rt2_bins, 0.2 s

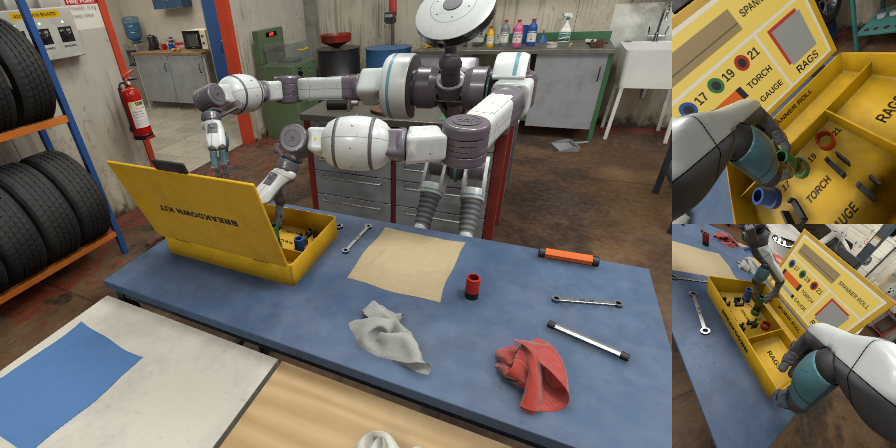R 612 -645 159, -1 1 -100, 85 53 0, 32, tips 21 32 153, 30 84 154, 6 84 155. L 781 -347 95, 0 0 -100, -95 31 0, 20, tips 23 -37 153, 30 -76 154, 6 -79 154. Base. Camera 1564 294 668, -76 -41 -51, -44 89 -7

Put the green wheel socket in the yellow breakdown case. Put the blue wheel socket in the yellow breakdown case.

0 128 128 128 128 128 128 187 128 128 128 128 128 128 128 128 128 128 127 123 128 128 128 243 128 128 128 128 128 128 128 128 128 128 128 128
